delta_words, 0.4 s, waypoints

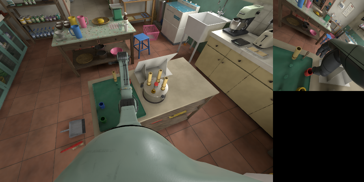R -127 649 728, -1 100 6, -9 -6 99, 51, tips 20 21 148, 31 91 150, 8 92 149, -13 48 79. Base. Head -9 54. Camera 1653, 0 81 59, 100 0 0

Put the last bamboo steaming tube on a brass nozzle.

R left 105 down 43 away 44 tipaway 1 ccw 8 open 1t500501500r500500499 B500500500 E500500
